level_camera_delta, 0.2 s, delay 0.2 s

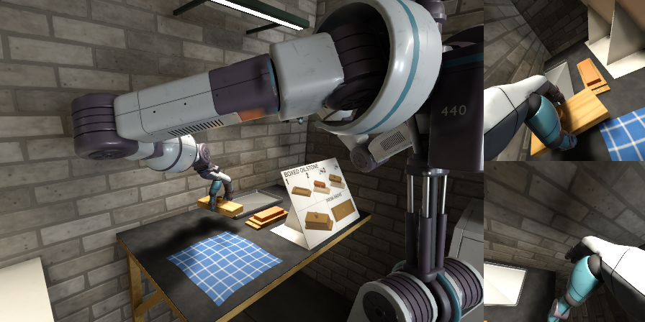R 263 82 1317, 0 100 0, -38 0 93, 119, tips 21 -14 152, 30 130 154, 6 130 155. L -84 414 1003, -1 100 0, -58 0 -81, 70, tips 22 -11 153, 30 -101 155, 6 -102 155. Base. Camera 1317, 0 22 97, 100 -2 0

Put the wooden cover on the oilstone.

R500500500t500500500 L556499499499557499485t501476498i500516499m500510498 B500500500
